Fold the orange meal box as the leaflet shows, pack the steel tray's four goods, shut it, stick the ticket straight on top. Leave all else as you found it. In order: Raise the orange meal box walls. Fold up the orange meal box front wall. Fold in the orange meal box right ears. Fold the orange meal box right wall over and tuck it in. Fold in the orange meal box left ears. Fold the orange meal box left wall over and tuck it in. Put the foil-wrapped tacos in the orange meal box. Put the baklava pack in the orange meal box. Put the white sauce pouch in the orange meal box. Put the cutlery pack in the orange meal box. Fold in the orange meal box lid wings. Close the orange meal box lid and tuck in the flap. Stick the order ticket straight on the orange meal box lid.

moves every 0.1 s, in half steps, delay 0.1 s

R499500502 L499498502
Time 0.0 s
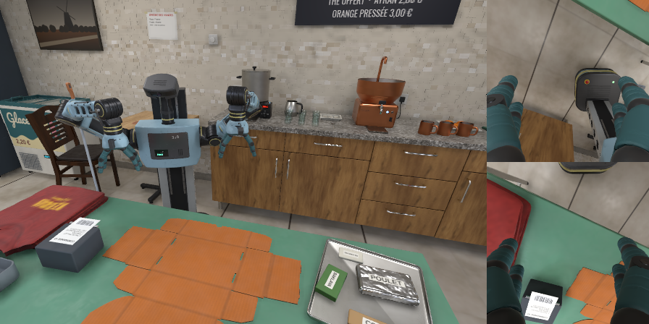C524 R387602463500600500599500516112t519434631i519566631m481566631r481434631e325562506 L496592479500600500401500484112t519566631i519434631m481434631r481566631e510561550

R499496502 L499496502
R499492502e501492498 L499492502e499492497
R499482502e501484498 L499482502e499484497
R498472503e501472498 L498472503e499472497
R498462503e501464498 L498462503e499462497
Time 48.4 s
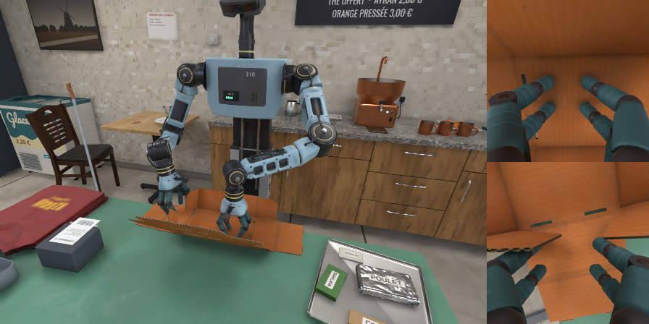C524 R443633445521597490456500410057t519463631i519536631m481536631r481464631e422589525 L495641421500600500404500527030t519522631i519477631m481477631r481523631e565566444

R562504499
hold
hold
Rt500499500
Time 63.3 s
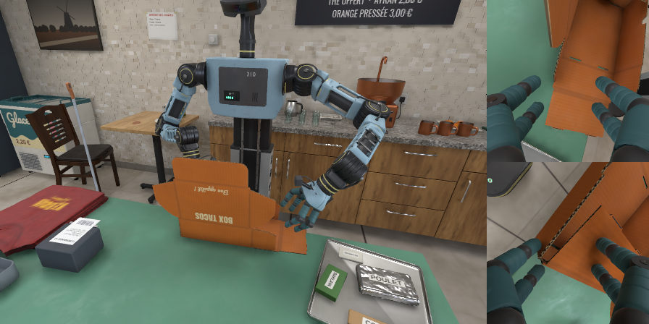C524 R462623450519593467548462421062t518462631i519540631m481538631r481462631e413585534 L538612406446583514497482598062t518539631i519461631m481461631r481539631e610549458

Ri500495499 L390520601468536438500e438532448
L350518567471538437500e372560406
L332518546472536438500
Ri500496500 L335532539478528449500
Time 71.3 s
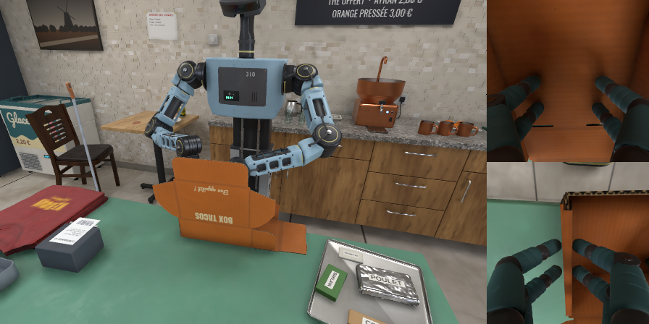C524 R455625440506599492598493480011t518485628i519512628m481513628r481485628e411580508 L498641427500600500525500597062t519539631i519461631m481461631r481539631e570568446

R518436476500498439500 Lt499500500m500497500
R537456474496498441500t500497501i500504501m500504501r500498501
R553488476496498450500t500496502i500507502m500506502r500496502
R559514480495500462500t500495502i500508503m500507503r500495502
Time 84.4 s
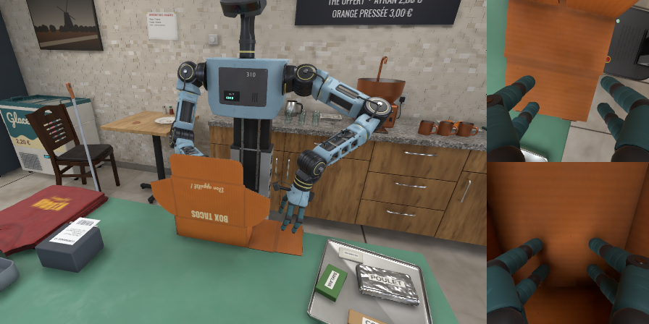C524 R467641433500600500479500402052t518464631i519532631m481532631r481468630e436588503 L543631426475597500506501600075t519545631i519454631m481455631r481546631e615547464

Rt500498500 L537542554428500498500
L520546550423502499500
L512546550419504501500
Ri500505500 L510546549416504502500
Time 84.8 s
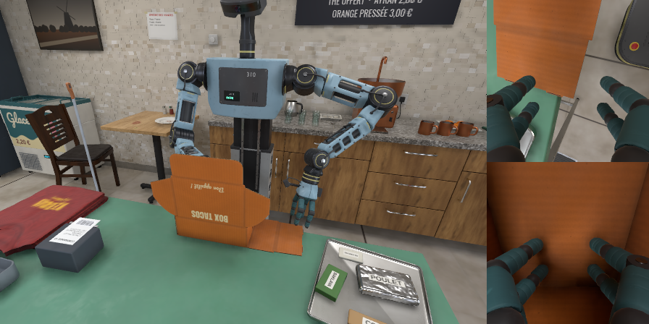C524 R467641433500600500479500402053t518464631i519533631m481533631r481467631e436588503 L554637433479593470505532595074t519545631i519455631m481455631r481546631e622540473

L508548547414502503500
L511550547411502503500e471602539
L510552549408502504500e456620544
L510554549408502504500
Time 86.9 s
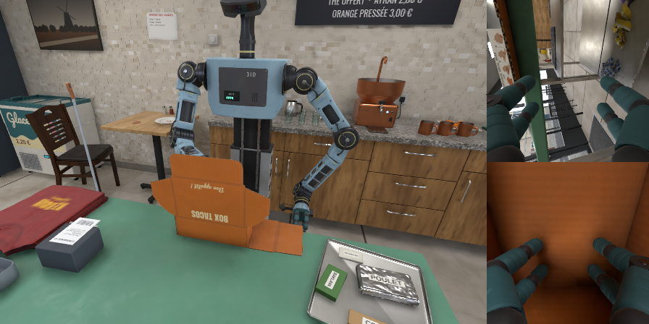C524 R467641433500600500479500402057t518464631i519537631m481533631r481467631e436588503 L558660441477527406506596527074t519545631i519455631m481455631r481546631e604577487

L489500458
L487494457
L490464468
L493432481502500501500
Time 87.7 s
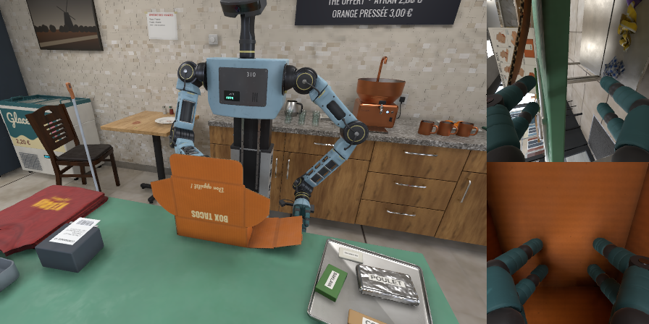C524 R467641433500600500479500402057t518464631i519537631m481533631r481467631e436588503 L555648434477531408504595531073t519545631i519456631m481455631r481546631e611569483

L438406525539506536500i500498500
L427414527540508539500
L418422529540510539500
L414430529540512539500
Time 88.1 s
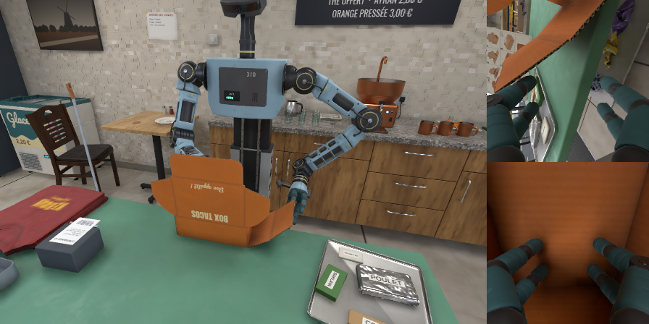C524 R467641433500600500479500402057t518464631i519537631m481533631r481467631e436588503 L545633438467546417487585552073t519545631i519456631m481455631r481546631e619555481

L410438531538514533500i500498500e507468481
L406446531536516525500
L401456530528514508500i500497500
L400468525518514490500i500498500
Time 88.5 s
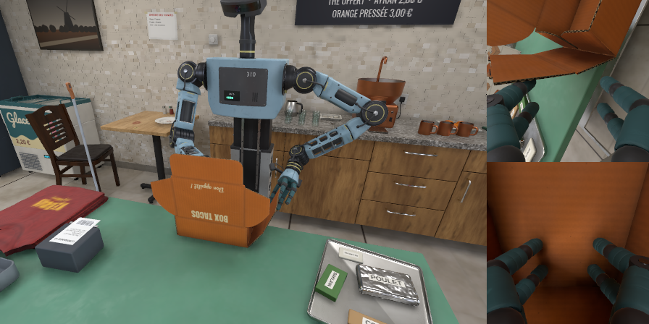C524 R467641433500600500479500402057t518464631i519537631m481533631r481467631e436587503 L533624442455554429478571567074t519545631i519455631m481455631r481546631e620551479

L415480497508520476500
L437490465500528469500r500498501
L453496450495540466500t500495500i500507500m500507500r500492500
L463498453492550467500t500490500i500516500m500515500r500483500
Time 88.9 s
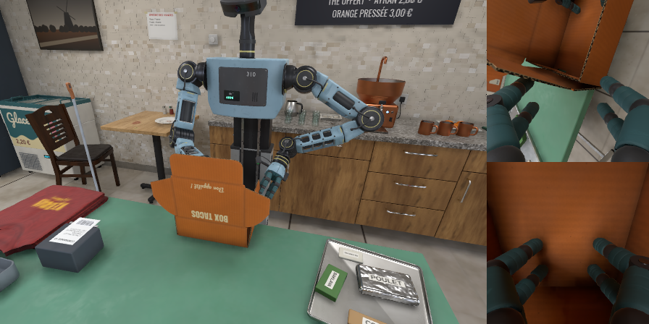C524 R467641433500600500479500402057t518464631i519537631m481533631r481467631e436587503 L519620442453563438494568573076t519545631i519453631m481455631r481545631e615558473

L466500472490558470500t500480498i500530497m500530496r500470496
L470500488489562472500t500477496i500534493m500533492r500467492
L471500498487564475500t500502500i500497500m500493500r500508500
L471498501484566476500t500506501i500489501m500483502r500517502
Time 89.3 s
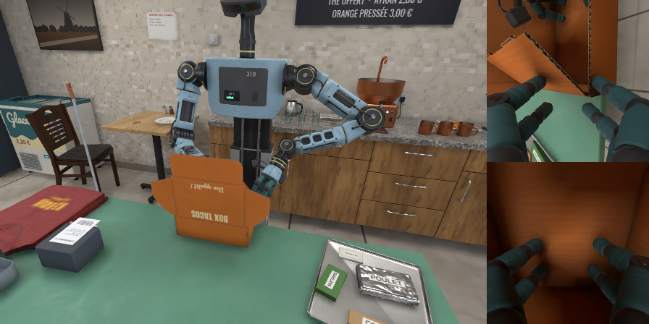C524 R467641433500600500479500402057t518464631i519537631m481533631r481467631e436587503 L515621438448568448523569568045t519533630i519472630m481479629r481521629e614556469

L472498504481566477500t500510502i500481502r500522504
L475500506484562476500t500504500i500486500e488476462
L477504502498546466500i500491500
L478510498512528454500t500499500
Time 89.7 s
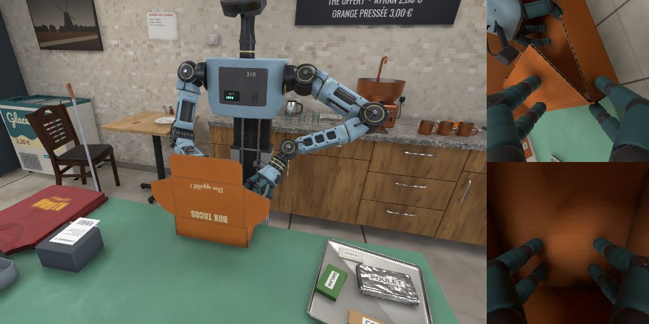C524 R467641433500600500479500402057t518464631i519537631m481533631r481467631e436588503 L510620439441572463555569546065t519539631i519458631m481463631r481537631e612552463

L480514495524516442500t500499500i500499500
L480514497526514439500i500501500
L487510502516530451500i500503500
L494506506506548468500i500504500
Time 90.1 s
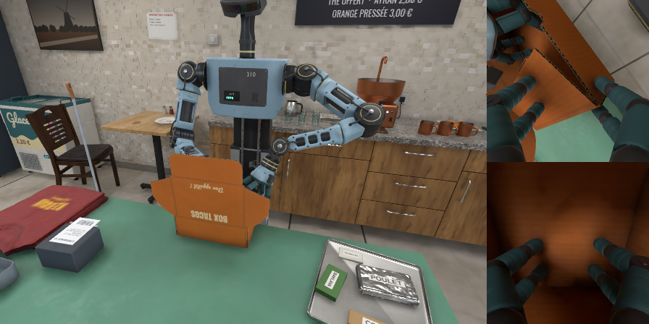C524 R467641433500600500479500402057t518464631i519537631m481533631r481467631e436588503 L508623438460589477577546545066t519538631i519456631m481462631r481538631e601552451

L502506508496562483500i500505500
L506506509491570492500i500506500
L507506507490572494500i500506500
L505506503487572494500i500506501
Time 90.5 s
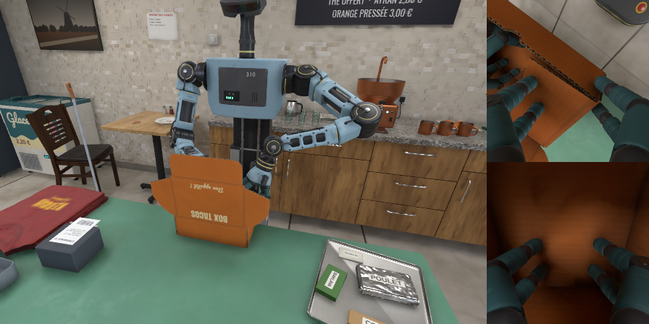C524 R467641433500600500479500402057t518464631i519537631m481533631r481466630e436588503 L508624439464592488591538517064t519538631i519458631m481462631r481538631e600549449

L500508493484568492500e487480483
L495512478481562488500i500505501
L484512457482542487500i500504500
L481516443483524485500
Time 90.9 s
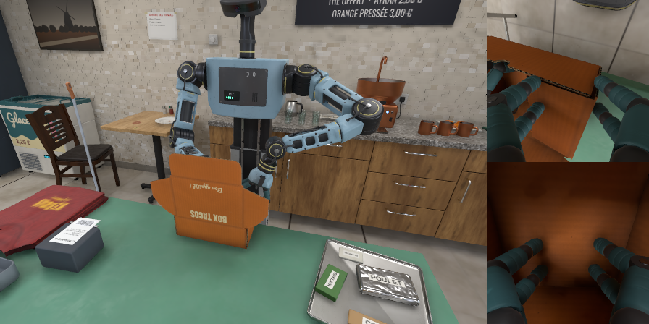C524 R467641433500600500479500402057t519464630i519537631m481535631r481467630e436588503 L508624439463593493592535484061t519538631i519461631m481462631r481539631e599547447

L481518451i500506500
Lt498500500i500507501r500498500
Lt499499500i500506501m500502500
L496502495t500495499i500507500m500508499r500492499
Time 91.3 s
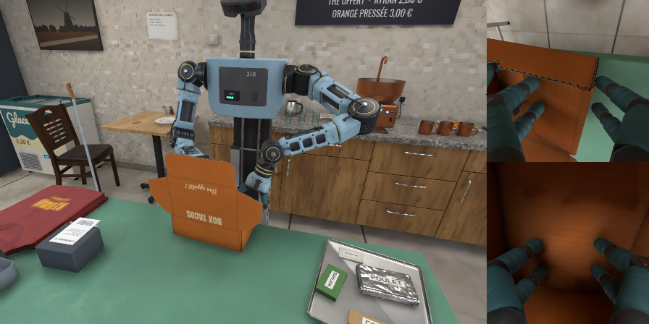C524 R467641433500600500479500402057t518463631i519537631m481536631r481466631e436588503 L506626432468594492592529473060t518539631i519463631m481462631r481538631e594547444

Lt500493499i500507499m500510499r500491499
Lt500493499m500509499r500491499
Lt500493500i500507500r500494500
Lt500495500i500504500m500501500r500497500
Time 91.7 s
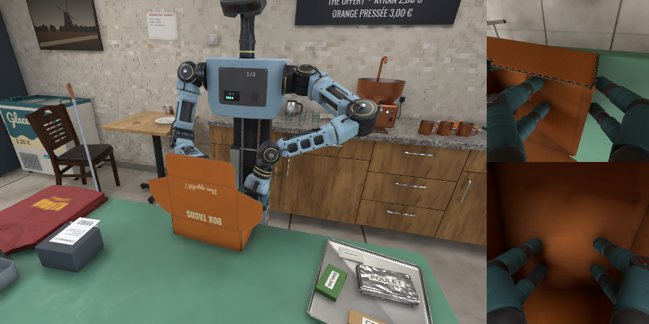C524 R467641433500600500479500402058t518463631i519537631m481536631r481465631e436588503 L506627431468594490592528472056t518537630i519465630m481470630r481533631e594547444

Lt500496500i500503500m500499500r500499500
Lt500497500i500502500m500498501
L497500501499500497500t500498500i500501500
L492506497497500489500t500499500m500499500r500499500
L488512493494500480500t500497500m500496500r500501500
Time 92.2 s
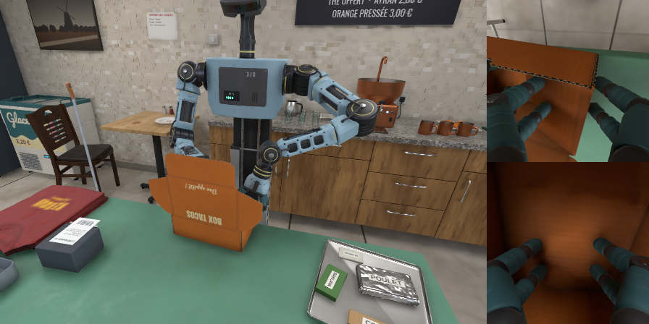C524 R467641433500600500479500402058t518463631i519537631m481536631r481465631e436588503 L506627431469595490592528473055t518536631i519466631m481470631r481533631e594547444

L487522490491502469500i500504500m500504500r500496500
L490528489489502460500t500493500i500509500m500509499r500490499
L494530491488502455500
L495528492485500453500
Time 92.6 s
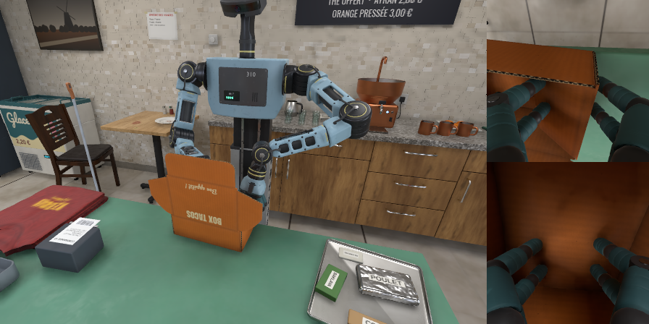C524 R467641433500600500479500402058t518463631i519537631m481536631r481466631e436587503 L506629430482598487595514471052t518535631i519468631m481472631r481532631e586548440

L495528492484500450500t500496499i500505499m500505499r500491498
L498526492482498449500t500496499i500504499m500504499r500490498
L500522493484498454500t500496499i500504499m500504499r500490498
L501516494487498464500t500491499i500510498m500510498r500484497
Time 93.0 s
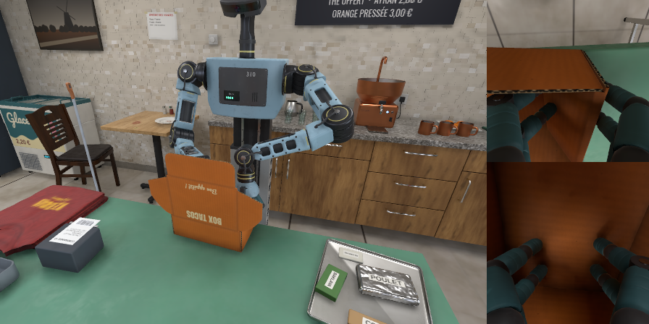C524 R467641433500600500479500402058t518463631i519537631m481536631r481466631e436588503 L506633429507598480595487471040t518530630i519474630m481479629r481528630e572551437

L503510495490498478500t500491499i500512498m500511498r500484497e453502497
L505506496t500491498i500513497m500512497r500483496
L505504496t500492498i500510497m500511496r500484495
L505502496t500492498i500509497m500511496r500483495
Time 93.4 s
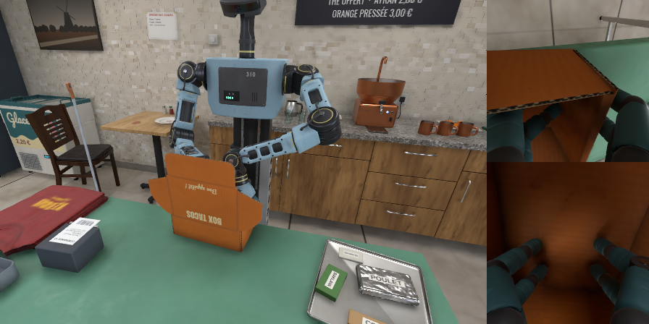C524 R467641433500600500479500402058t518463631i519537631m481536631r481466631e436588503 L507635428523594474592470474025t518523630i519482629m481485629r481522630e563552436

L508502495502502501500t500492498i500510496m500513495r500482494
L508500495502502504500t500492498i500511496m500513495r500482494
L508500495504502509500i500513495m500515494r500481493
L509500496504502509500t500492498i500515495m500517493r500481493
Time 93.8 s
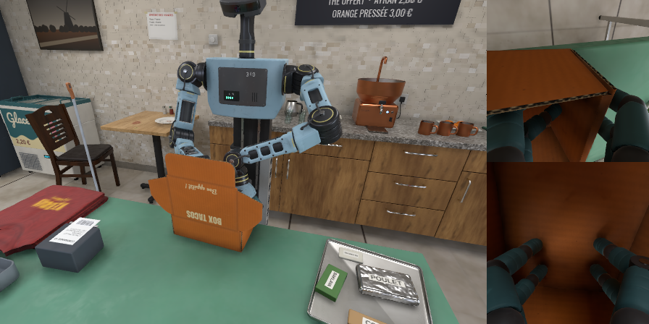C524 R467641433500600500479500402058t518463631i519537631m481536631r481466631e436588503 L508635427522594474592471473022t518520629i519483629m481485628r481519629e566551436

L509500496504502512500t500493498i500516494m500518492r500481493
L509500496504502512500t500493498i500515494m500518492r500482493
L506498499504502509500i500513494m500517491r500483493
Lt500489497i500515493m500519491r500479491
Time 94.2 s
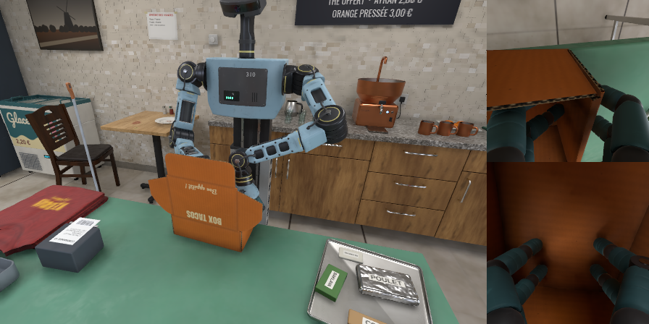C524 R467641433500600500479500402058t518463631i519537631m481536631r481466631e436588503 L509635427516596476593477472008t518515628i519491626m481492626r481513628e569551436

L500500500i500515493m500520490r500478490
Lt500489496i500517492m500521489r500477489
L500500500t500491497i500515493m500520490r500479490
Lt500494498i500511495m500516493r500483493
Lt500492497i500514493m500519490r500480491
Lt500490496i500517491m500521488r500477489
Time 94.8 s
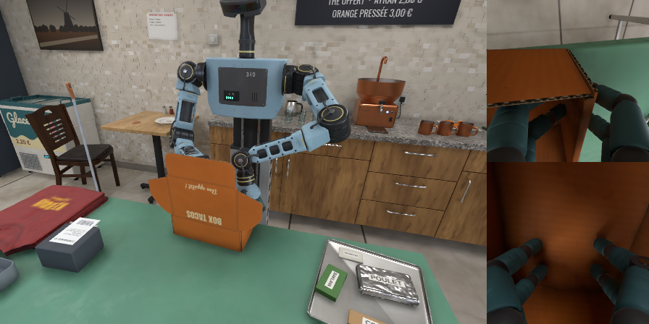C524 R467641433500600500479500402058t518463631i519537631m481536631r481466631e436588503 L509635427514596476593480471004t518513628i519493627m481492628r481512629e571550436

Lt500489495i500518490m500523486r500476487
hold
Lr500476487
hold
Lt500491496i500516491m500519489r500478489
L500506500t500494498i500512494m500516492r500482492
L500510500t500496498i500510495m500513493r500485493
L500516500t500497499i500508496m500511495r500487494
L500520500t500498499i500506497m500510495r500488495
Li500505498m500509497r500489496
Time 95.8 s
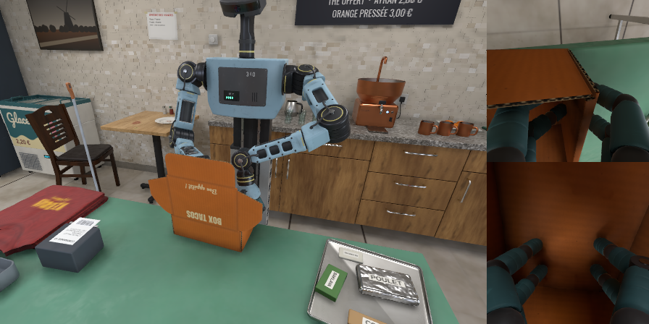C524 R467641433500600500479500402058t518464631i519537631m481536631r481466631e436588503 L509635427514596476593479471005t518514628i519493627m481493628r481513629e571550436

L501518498t500498500i500503499m500506498r500491497
Lt500499500i500501500m500502500r500496499
Lt500500499i500498501m500498501r500500499
Lt500502500i500496501m500496501r500502500
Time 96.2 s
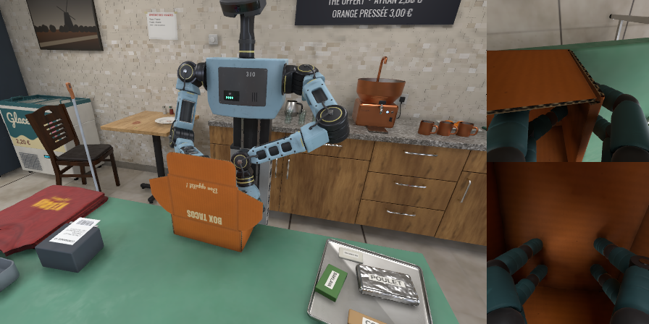C524 R467641433500600500479500402058t518464631i519537631m481537631r481466631e436588503 L509636427514596476593479471006t518515629i519493626m481493627r481515629e570551436

hold
hold
L500498500502500501500t500499500r500501500
L499478490511502512500
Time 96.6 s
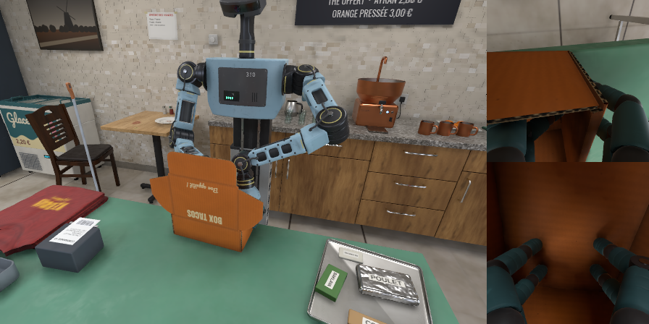C524 R467641433500600500479500402058t518463631i519537631m481536631r481465631e436588503 L509637427514596477593479471011t518517629i519490627m481490628r481516629e570552437

L498452477520504524500
L497428470530504535500
L497416470535506543500
L495414474537504547500
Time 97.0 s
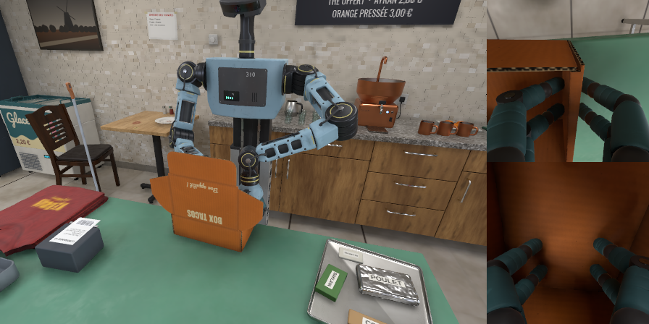C524 R467641433500600500479500402058t518463631i519537631m481536631r481465631e436588503 L509631424502599487594494468011t518516629i519489627m481488628r481517629e577548437

L489416476537504551500m500501499
L473430486534502554500
L457450494530502554500t500501500i500497500m500496500r500501500
L440482505523502547500t500504501i500493502m500493502r500503501
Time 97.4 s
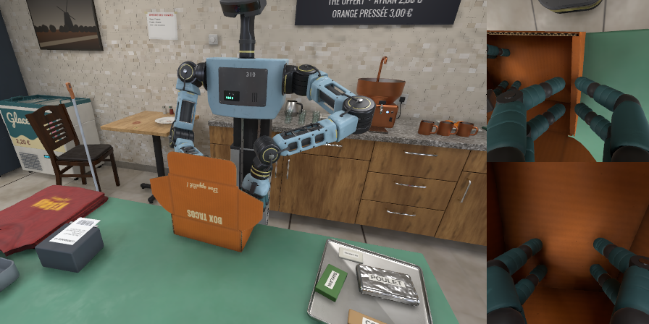C524 R467641433500600500479500402058t518463631i519537631m481536631r481465631e436588503 L506618421475597506591525468011t518516629i519489627m481489628r481517629e589544440

L436510512516500538500t500505502i500492503m500491503r500504501e491524504
L449520513510500525500i500493503r500504502e486522500
L470516510t500503501i500495502m500495502
L485508505
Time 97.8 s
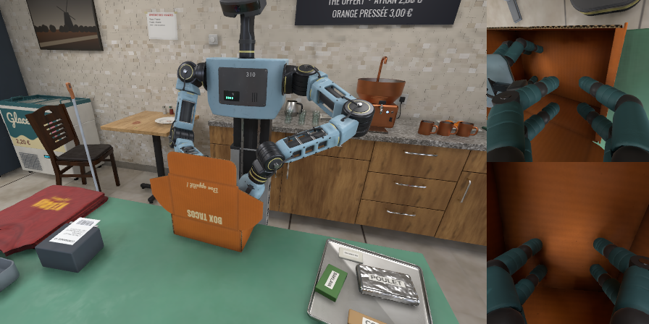C524 R467641433500600500479500402058t518463631i519537631m481536631r481465631e436588503 L497619423457589515584545470023t518520631i519482630m481481630r481520630e589547441

Li500498501
hold
Lm500499500
L499502502i500499500
L498512499
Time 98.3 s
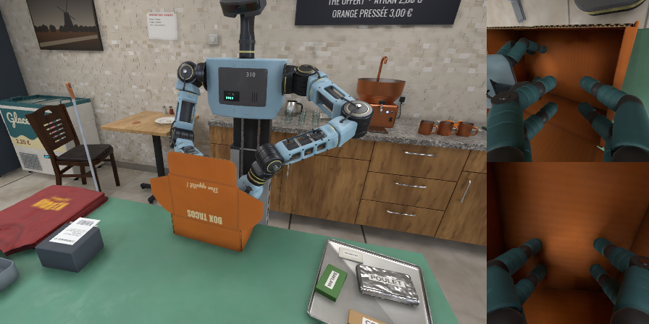C524 R467641433500600500479500402058t518463631i519537631m481536631r481465631e436588503 L496619423456588516583547471027t518521631i519479631m481479631r481521631e588548441

L495524497500502500500
L495532497
L494532499
L497528501
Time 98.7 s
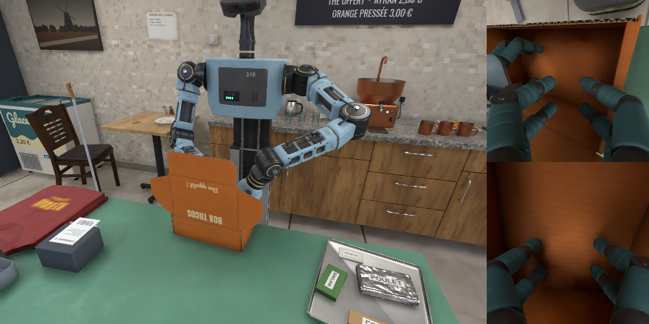C524 R467641433500600500479500402058t518463631i519537631m481536631r481466631e436588503 L495623422456588516583547470026t518520630i519478631m481479631r481520631e586549441

L500532500t500502501r500502500
L503530499
Lt500505502
Lt500506502r500506501
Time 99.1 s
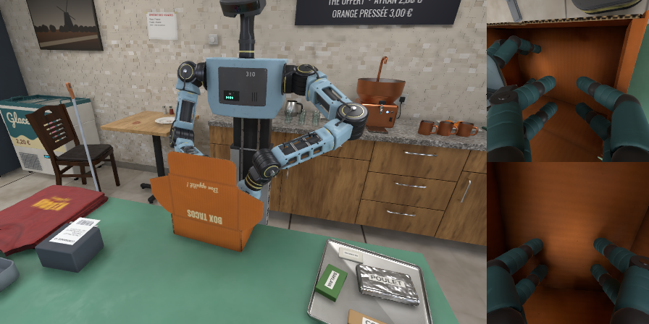C524 R467641433500600500479500402057t518464631i519537631m481537631r481466630e436587503 L495624422458589515584545470023t518517630i519478631m481479631r481517630e585550440

Lt500508502r500507501
L504522500503500507500t500509502r500508502
Lt500510502r500509502
Lt500510502r500510502
Lt500511502r500510502
Li500499501r500511502
R499512502 L506514499t500511501
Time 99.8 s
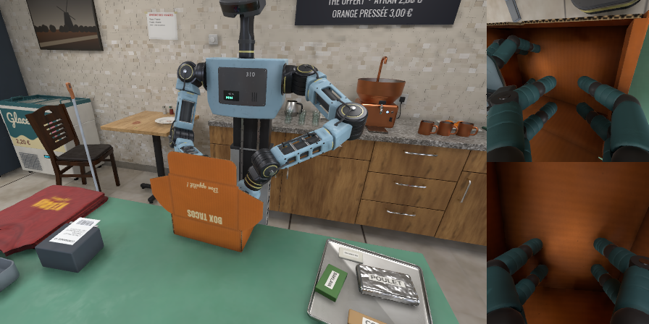C524 R467641434501600500479500402058t519463631i519537631m481537631r481466630e436588503 L495624423458590515584544469024t518519631i519479631m481479631r481519631e585550440

R500510500 L508504498r500510501
R505508492 L514502490503498507500t500510501r500510501
R514508481501496503500 L523502481t500510501
R525508468 L533504469501496506500
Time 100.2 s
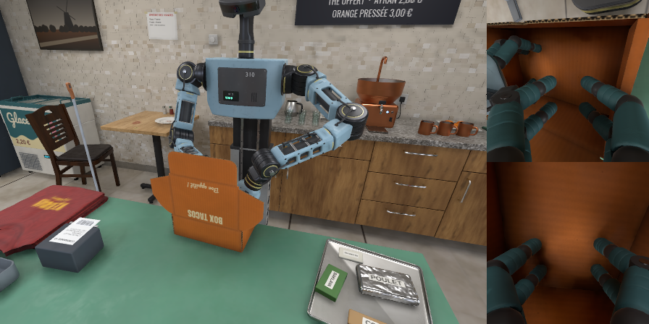C524 R467641433501600500479500402059t519462631i519537631m481537631r481464631e436588503 L495624422457589515584545470028t518523631i519479631m481479631r481523631e585550440

R530508460499494502500 L541504460502494504500i500498500
R534508453500494500500m500502500 L545504455501494503500t500506500r500506500
R534508448500492500500 L546506449502494501500t500505500r500505500
R535508447500492500500 L546506449502494501500t500504500r500504500
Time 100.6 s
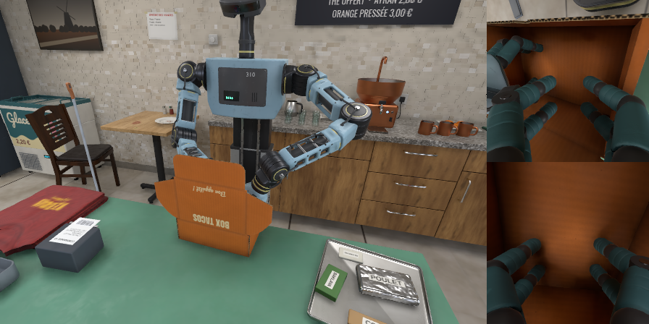C524 R472641425501600500482500402060t519462631i519537631m481535630r481462631e442584495 L501623416456589514584547473031t519525631i519479631m481479631r481525631e589549442

R534508448499492502500 L545506450502494501500t500498499i500504498m500505499r500496499
R531508453 L542506455500494500500t500490497i500513495m500513496r500486496
R528508459499494502500 L538506462499494502500t500485495i500521492m500521492r500478492
R520508472 L526504474t500487496r500481493
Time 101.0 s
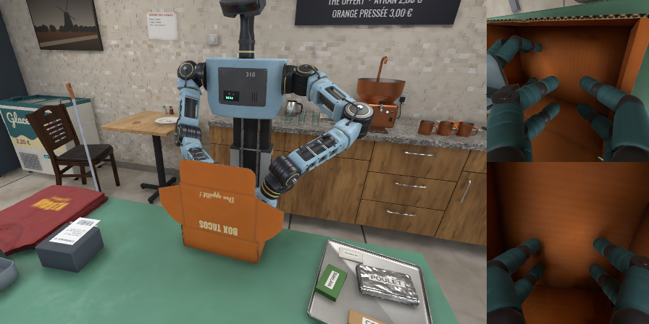C524 R477641419500600500485500401059t518461631i519537630m481535630r481461631e446580489 L506624409456589513585546475018t519518629i519485629m481485629r481517629e590549442

R512508484 Lt500506503i500490503m500490503r500508503
Lt500512504
L501500498500500500500t500512504
Lt500509502
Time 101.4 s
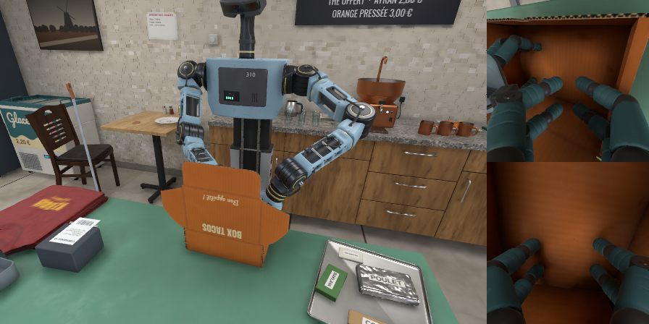C524 R479641416500600500487500401059t518461631i519537630m481536630r481461631e449577485 L508624407455588512585547476018t519518630i519483630m481483630r481516630e591549443

Lt500507502i500497501r500505501
L503502499t500507501r500505500
R497496501 L504486500e504488498
R497478501t500507500i500490500m500490500r500511500 L506466499r500505500
R497434501t500516498i500476496m500477496r500524496 L518434497r500504501
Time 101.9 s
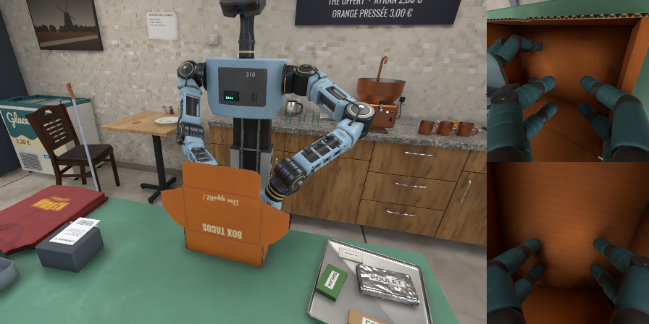C524 R479641416500600500487500401059t518462631i519537631m481537631r481462631e449577486 L509623407455588512585547477030t519524632i519478631m481479631r481522631e592548443

R499386502t500525495i500462489m500463489r500538489 L533408497500500500500t500505500i500494500m500494500r500506500
R493354507t500530490i500457480m500457480r500543480 L564408495502494497500t500514499i500483500m500482500r500516500
R484342514t500501502i500504503m500504503r500497503 L592424492507484493500t500524499i500471500m500471500r500527500
R453358530t500493505 L617448486513468487500t500529500i500467500m500466500r500532500
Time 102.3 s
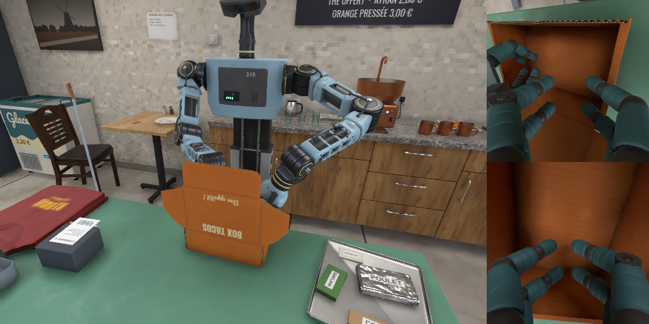C524 R479625416500600499487499401000t518489625i519500621m481505623r481494623e446577485 L515610405455589512586546478048t519534632i519470631m481470631r481531631e600541445

R418382545r500484507e427504511 L634466482519454481500t500521500
R392412560499492502500r500491503e385500523 L635478480522442476500r500514499e552464537
R410444550499490502500t500499500e397496518 L599486489517454480500t500504499m500494499
hold
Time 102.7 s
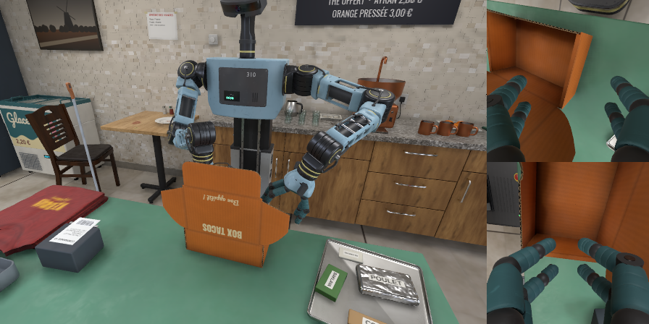C524 R470608420500600498487498401026t518478631i519520631m481521631r481479631e438578487 L533605403460591510591541499099t519558632i519443632m481442632r481558632e607537451

L521498501504488493500
hold
hold
hold
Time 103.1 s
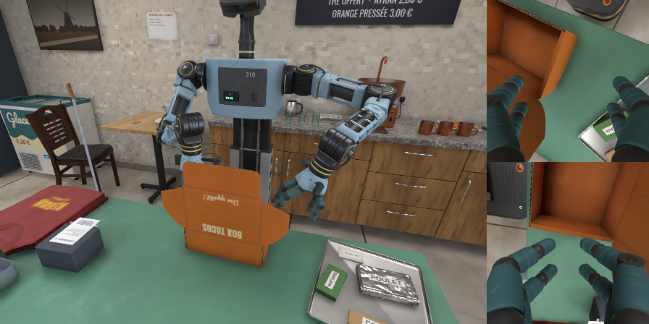C524 R463604424499600498491498400027t518478631i519522631m481522631r481478631e429577488 L540604402464593509593535512103t519560631i519441631m481440631r481559631e609535452

hold
R484494511498496499500e482496503 L522494502504486493500
R473488516497494501500e466494509 L543492499508474491500
R463484522497492501500e454492514 L543492499508474491500
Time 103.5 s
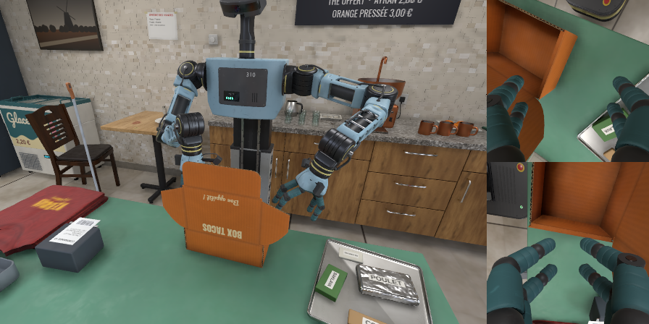C524 R462604425500600498492498400028t518478631i519522631m481522631r481478631e427577489 L541604402465593509593533516103t519560631i519441631m481440631r481559631e610535453

R454482528496488502500e442488518 L535496501505478492500
R427470542491476504500e402472533 L556498502508466486500
R397458556486460508500e356444554 L591500502511446479500
R374448570482448510500e326412575 L622504508514428473500
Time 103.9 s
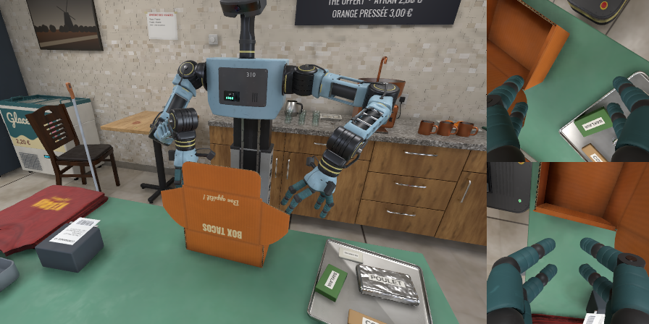C524 R456602428499600495498495400028t518478631i519522631m481522631r481478631e420575492 L548604401468594508592529528103t519560631i519441631m481440631r481559631e612534455

R365444581483442513500e324384598 L636510516515418472500
R363442584484442514500e346380619 L642518522513416471500
R361440583484442514500 L642522525511414471500
R361442583485442517500 L643524528508412472500
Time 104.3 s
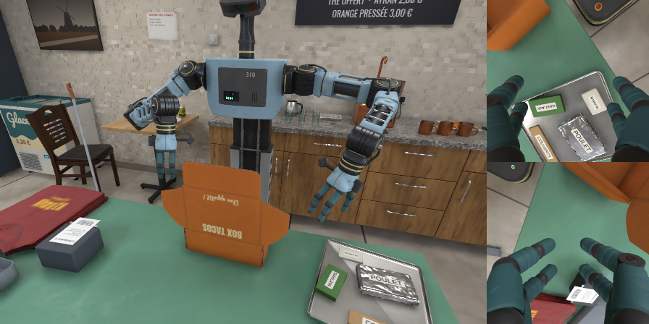C524 R433592440495598482531485406028t518478631i519522631m481522631r481478631e388556511 L571606403480598505571511569103t519560631i519441631m481440631r481559631e620530465

R359442582486442519500 L645524529504412472500
R359440582484442523500 L644524530501412472500
R368442576485444524500 L636522528500416474500
R404454556488458519500 L599516522498438480500
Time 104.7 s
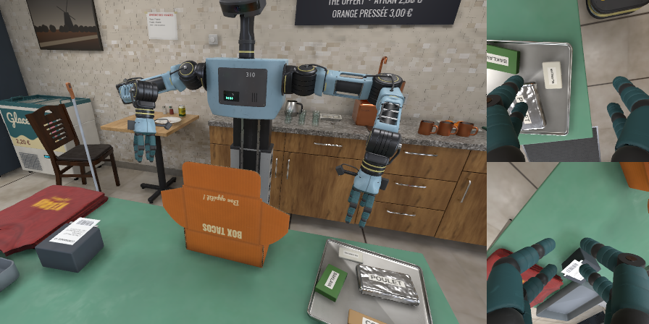C524 R414585451493596473556481419028t518478631i519522631m481522631r481478631e379539531 L590609407492600501537502593103t519560631i519441631m481440631r481559631e623529472

L558508513
R478488512
hold
hold
